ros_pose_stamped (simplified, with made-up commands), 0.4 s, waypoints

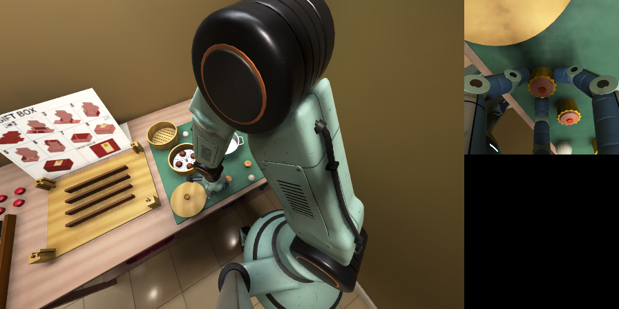R 247 234 34, 0 -1 -100, 80 -60 0, 32, tips 0 -24 147, 20 11 147, -22 13 146. Base. Camera 33 200 705, 48 -8 -87, -16 -99 0
pose: {position: {x: 0.2472, y: 0.2337, z: 0.0340}, orientation: {x: 0.895, y: 0.447, z: -0.002, w: 0.002}}
gripper: {position: 0.0324}
thumb: {thumb_x: 0.0000, thumb_y: -0.0238, thumb_z: 0.1466}
index: {index_x: 0.0205, index_y: 0.0114, index_z: 0.1470}
middle: {middle_x: -0.0218, middle_y: 0.0128, middle_z: 0.1465}
base: {forward: 0.0000, left: 0.0000, turn_left: 0.000}

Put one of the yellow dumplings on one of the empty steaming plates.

pose: {position: {x: 0.2472, y: 0.2336, z: 0.0330}, orientation: {x: 0.897, y: 0.442, z: 0.003, w: 0.001}}
gripper: {position: 0.0120}
thumb: {thumb_x: 0.0000, thumb_y: -0.0222, thumb_z: 0.1467}
index: {index_x: 0.0175, index_y: 0.0103, index_z: 0.1464}
middle: {middle_x: -0.0158, middle_y: 0.0087, middle_z: 0.1466}
